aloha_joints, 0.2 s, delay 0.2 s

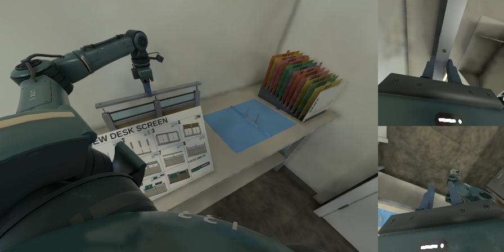R joints 99 95 -78 133 -76 106 114, 276 -371 290, 0 0 -100, -96 -28 0, 34. L joints 110 83 -102 80 91 -98 -25, 401 572 261, 0 0 -100, -37 -93 0, 28. Torso joints 415. Base. Head 41 42. Camera 93 55 569, 56 49 -67, 66 -76 0
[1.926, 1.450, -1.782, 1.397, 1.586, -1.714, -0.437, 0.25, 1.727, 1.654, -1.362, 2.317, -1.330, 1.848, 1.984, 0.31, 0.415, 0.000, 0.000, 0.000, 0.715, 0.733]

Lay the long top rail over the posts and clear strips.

[1.915, 1.455, -1.782, 1.399, 1.590, -1.699, -0.439, 0.16, 1.726, 1.655, -1.363, 2.317, -1.330, 1.848, 1.983, 0.31, 0.415, 0.000, 0.000, 0.000, 0.714, 0.733]
